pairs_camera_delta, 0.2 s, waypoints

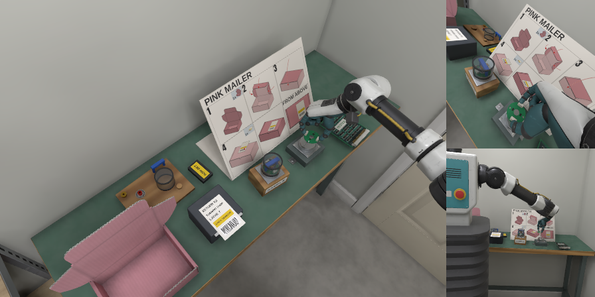R 278 -46 970, -2 68 74, -88 -36 30, 26, tips 15 19 124, 15 75 125, 7 45 63, -10 42 56, -22 42 51. Base. Camera 1738, 1 -54 -84

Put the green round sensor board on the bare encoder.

position x=+5 y=-4 z=+24 rotation rx=+0.6 ry=+1.9 rz=+9.5 grip=-15 thumb thumb_x=+1 thumb_y=+12 thumb_z=-2 index index_x=+1 index_y=-11 index_z=-2 middle middle_x=+0 middle_y=+0 middle_z=+0 ring ring_x=+0 ring_y=+0 ring_z=+1 little little_x=+1 little_y=+0 little_z=+0
